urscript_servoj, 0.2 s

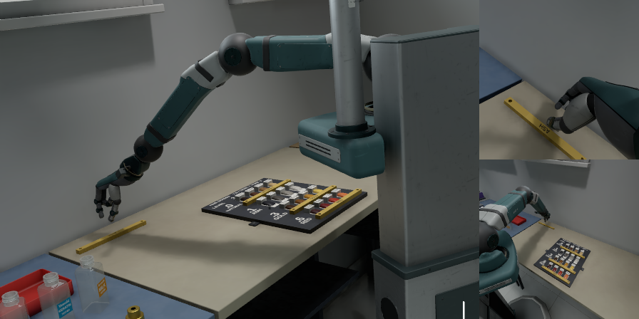R joints -50 77 57 -1 18, 534 605 68, -3 26 -97, 81 57 13, 11, tips 16 29 124, 15 65 125, 7 44 74. Torso joints 799. Base. Camera -978 708 582, 92 -31 -26, -34 -93 -11
servoj([-0.8740, 1.3427, 1.0035, -0.0089, 0.3203])
rq_move(226)
set_thumb([0.016, 0.029, 0.124])
set_index([0.015, 0.065, 0.125])
set_middle([0.007, 0.044, 0.074])
set_torso([0.799])
set_base([0.000, 0.000, 0.0000])

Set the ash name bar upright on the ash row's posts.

servoj([-0.8705, 1.3806, 0.9478, 0.1034, 0.4460])
rq_move(222)
set_thumb([0.016, 0.028, 0.125])
set_index([0.015, 0.067, 0.125])
set_middle([0.006, 0.044, 0.075])
set_base([0.000, 0.000, 0.0006])
